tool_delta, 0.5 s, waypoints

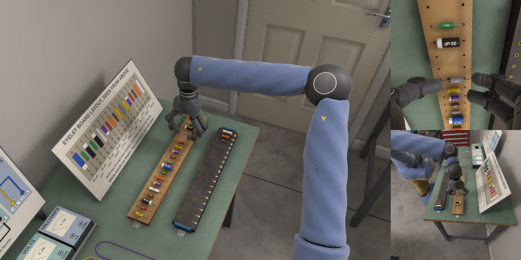R -46 1036 901, -8 98 -19, 87 -3 -50, 41, tips 0 -33 159, 15 33 161, -15 28 159. Base. Camera 1945, 0 75 67, 100 0 0

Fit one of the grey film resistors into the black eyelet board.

R476604492500500500485t500502499i500496499m500501500 B500500500
